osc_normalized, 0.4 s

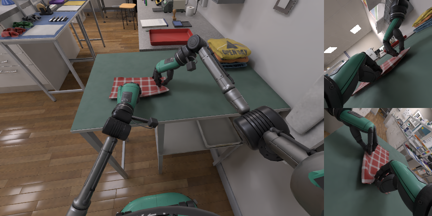R 585 -82 913, 2 10 -99, 24 96 10, 0, tips 15 44 121, 21 57 124, 4 57 123, -13 57 121, -28 59 109. L 533 27 919, 69 -15 -71, -69 14 -71, 0, tips 14 -46 123, 21 -51 126, 4 -50 125, -13 -47 122, -28 -49 109. Base. Head -8 45. Camera 123 -12 1313, 63 -10 -77, -14 -99 1

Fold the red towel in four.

[0.001, 0.016, 0.002, 0.017, -0.008, -0.001, 1.00, -0.002, 0.010, -0.004, 0.003, -0.006, -0.004, 0.006, -0.013, 0.002, 0.000, -0.009, 0.000, -0.001, -0.009, 0.000, 0.000, 0.000, 0.000, 0.000, 0.000, 0.000, 1.00, 0.000, 0.000, 0.000, 0.000, 0.000, 0.000, 0.000, 0.000, 0.000, 0.000, 0.000, 0.000, 0.000, 0.000, 0.000, 0.000, 0.000, 0.000, 0.000, 0.000]
